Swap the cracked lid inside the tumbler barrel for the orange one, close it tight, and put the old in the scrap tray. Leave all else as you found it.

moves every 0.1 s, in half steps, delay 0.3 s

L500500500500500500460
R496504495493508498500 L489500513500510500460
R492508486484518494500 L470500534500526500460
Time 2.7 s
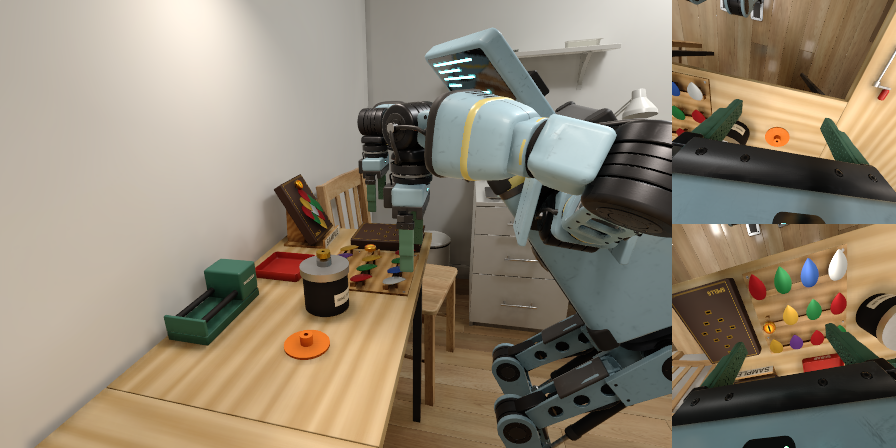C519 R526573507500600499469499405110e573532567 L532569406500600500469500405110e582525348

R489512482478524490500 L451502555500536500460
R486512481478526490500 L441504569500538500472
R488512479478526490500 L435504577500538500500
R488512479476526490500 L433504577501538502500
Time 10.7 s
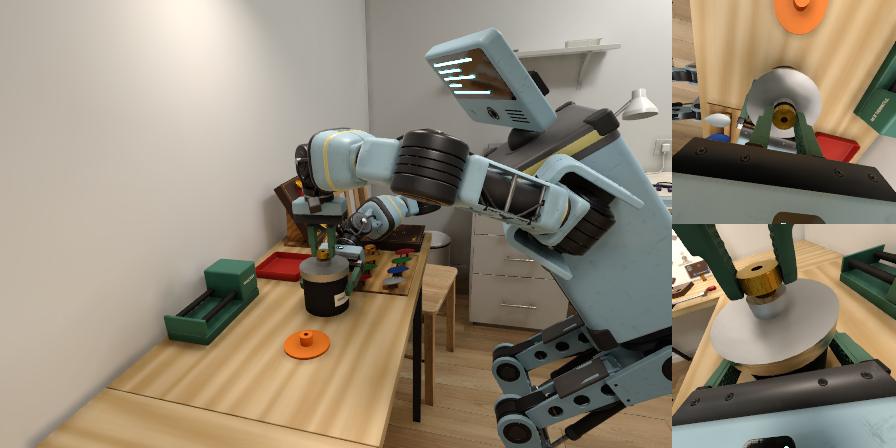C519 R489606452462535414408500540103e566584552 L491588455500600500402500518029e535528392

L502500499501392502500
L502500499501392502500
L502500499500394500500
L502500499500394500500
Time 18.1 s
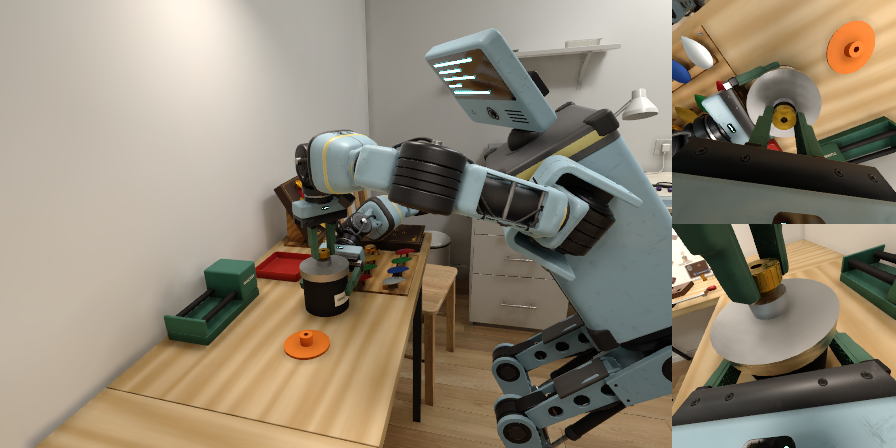C519 R489606452462535414408500540103e566584552 L491588455500600500421500439030e534531391

L502500499500394500500
L502500499500394500500
L502500501500392500500
L502500501502394499500e505486505
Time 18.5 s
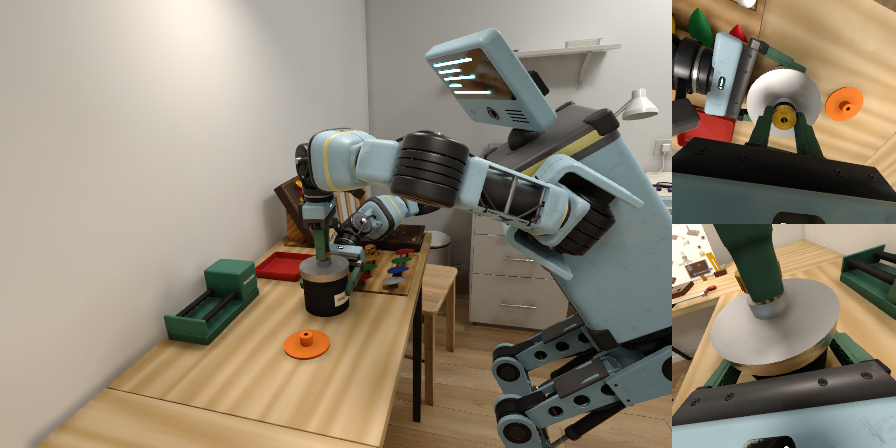C519 R489606452462535414408500540103e566584551 L490588455500600500490500400030e535528392

L502500501502394499500
L502500501500394500500
L501500502500394500500
L501500502500394500500e506486507
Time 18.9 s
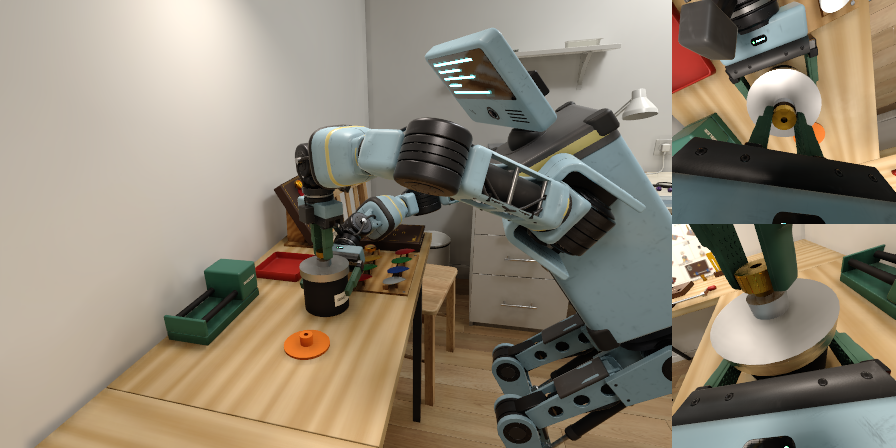C519 R489606452462535414408500540103e566584551 L491588455500600500565500424030e537524393

L501500502501400502510
L501500502501438502500
hold
L500500500500498500500
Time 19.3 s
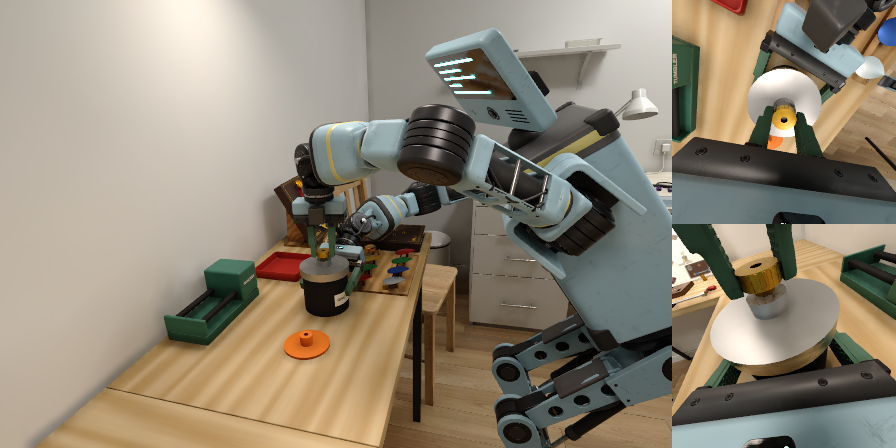C519 R489606452463535414408500540103e566584551 L491588454500600500600500495030e538521395

L500500500500508500500
L498500501500546500500e490526486
L498500501500586500500
L498502499499602498500
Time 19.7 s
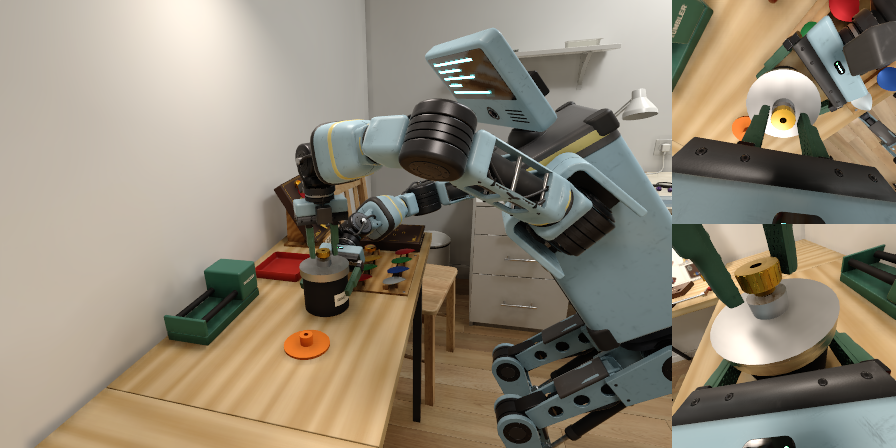C519 R489606452462535414408500540103e566584551 L491588455500600500597500523040e539519396

L500500500500606500500
L500500500500606500500e491524490
L500500500498606501500
L498502501500606500500
